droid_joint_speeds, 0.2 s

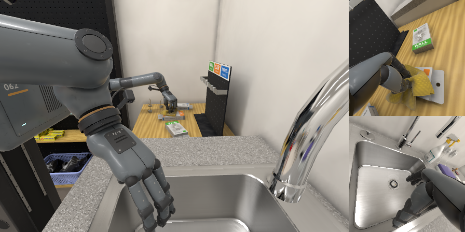R joints 110 89 -105 117 -108 75 -93, 521 -262 193, 0 0 -100, 82 -57 0, 96, tips 17 -13 122, 29 106 123, 6 107 125, -18 107 121. L joints 1 65 10 91 90 -72 -43, 512 509 50, 1 0 -100, -78 62 -1, 0, tips 14 -35 124, 24 -52 125, 6 -53 125, -13 -48 121. Torso joints 597. Base. Camera 593 -466 440, -5 92 -40, 100 5 0

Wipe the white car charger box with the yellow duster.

[0.00, 0.00, 0.00, 0.00, 0.00, 0.00, 0.00, 0.00, 0.000, 0.000, 0.000, 0.000, 0.000, 0.000, 0.000, 0.000, 0.000, 0.000, 0.000, 0.000, -0.62, -0.02, 0.40, 0.52, 0.03, 0.06, 0.12, 1.00, 0.000, 0.000, 0.000, 0.000, 0.000, 0.000, 0.000, 0.000, 0.000, 0.000, 0.000, 0.000, 0.000, 0.000, 0.000, 0.00]
